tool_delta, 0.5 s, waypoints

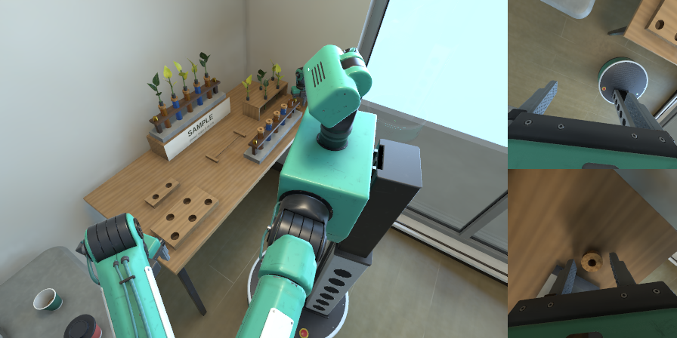R 283 968 1402, -1 100 0, 98 1 20, 54. L -239 629 212, 0 100 0, 35 0 94, 110. Base. Camera 1852, 0 75 66, 100 0 0

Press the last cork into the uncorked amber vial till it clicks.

R500499519500500500447 L500500500 B500500500
